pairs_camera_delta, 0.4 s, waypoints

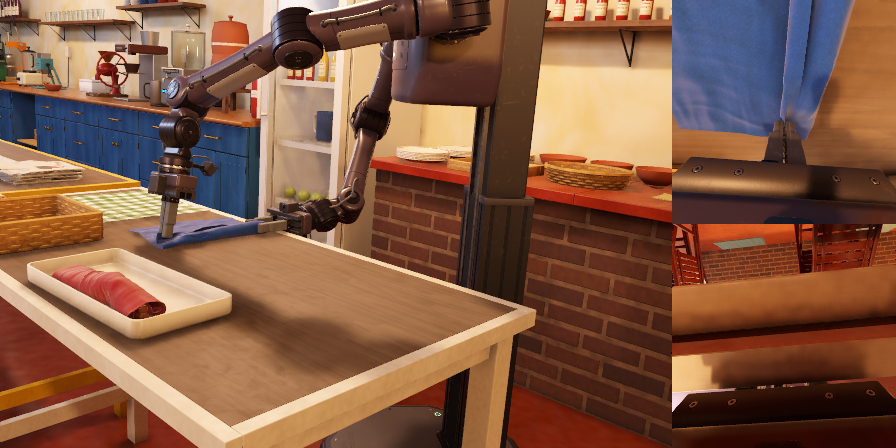R -179 4 1481, -71 12 -69, 70 19 -68, 36. L -351 16 1354, -14 99 2, 70 11 -70, 2. Base. Camera 362, 5 -97 -22

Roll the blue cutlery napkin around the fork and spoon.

R: position x=+0 y=+2 z=+1 rotation rx=+0.2 ry=+0.1 rz=+0.0 | L: position x=+0 y=+0 z=+0 grip=+1 | base forward=+0 left=+0 turn_left=+0.0
